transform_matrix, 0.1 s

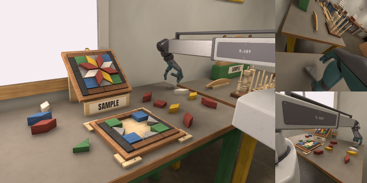R 810 -26 907, 8 15 -98, -43 -89 -17, 68, tips 15 6 122, 24 89 123, 6 89 123, -9 32 78, -18 32 70. Base. Camera -277 717 1281, 85 -39 -34, -40 -91 5
matrix: 0.900 -0.429 0.079 0.810 -0.436 -0.887 0.154 -0.026 0.004 -0.173 -0.985 0.907; gripper: 0.068; thumb: 0.015 0.006 0.122; index: 0.024 0.089 0.123; middle: 0.006 0.089 0.123; ring: -0.009 0.032 0.078; little: -0.018 0.032 0.070
base: 0.000 0.000 0.000

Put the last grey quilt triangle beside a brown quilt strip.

matrix: 0.900 -0.429 0.078 0.810 -0.436 -0.887 0.154 -0.027 0.004 -0.173 -0.985 0.885; gripper: 0.057; thumb: 0.015 0.013 0.122; index: 0.024 0.082 0.123; middle: 0.006 0.083 0.123; ring: -0.009 0.031 0.077; little: -0.018 0.033 0.071
